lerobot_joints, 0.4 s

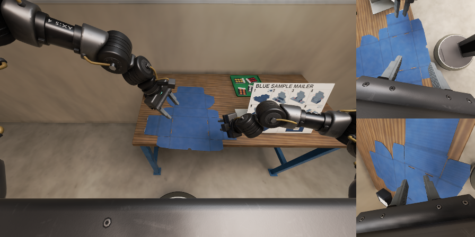R joints 65 50 -90 121 -49 -48 31, 507 -234 120, 54 18 -82, -78 -26 -57, 36. L joints 115 19 -125 112 -27 12 -115, 482 25 283, -2 -49 -87, -86 45 -23, 62. Torso joints 846. Base. Head 0 54. Camera 123 -1 712, 59 0 -81, 0 -100 0
{"right_j1.pos": 64.6, "right_j2.pos": 49.9, "right_j3.pos": -90.3, "right_j4.pos": 121.2, "right_j5.pos": -48.8, "right_j6.pos": -48.0, "right_j7.pos": 31.5, "right_grip.pos": 33, "left_j1.pos": 114.6, "left_j2.pos": 18.9, "left_j3.pos": -125.3, "left_j4.pos": 111.6, "left_j5.pos": -27.1, "left_j6.pos": 12.4, "left_j7.pos": -114.9, "left_grip.pos": 56, "t1.pos": 845.6, "forward.pos": 0.0, "left.pos": 0.0, "turn_left.pos": 0.0, "pan.pos": -0.1, "tilt.pos": 54.1}

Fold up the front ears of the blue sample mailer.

{"right_j1.pos": 59.7, "right_j2.pos": 49.6, "right_j3.pos": -90.6, "right_j4.pos": 116.9, "right_j5.pos": -39.8, "right_j6.pos": -48.4, "right_j7.pos": 22.2, "right_grip.pos": 11, "left_j1.pos": 101.7, "left_j2.pos": 30.6, "left_j3.pos": -123.9, "left_j4.pos": 113.6, "left_j5.pos": -19.2, "left_j6.pos": 0.1, "left_j7.pos": -86.6, "left_grip.pos": 41, "t1.pos": 844.9, "forward.pos": 0.0, "left.pos": 0.0, "turn_left.pos": 0.0, "pan.pos": -0.2, "tilt.pos": 54.1}
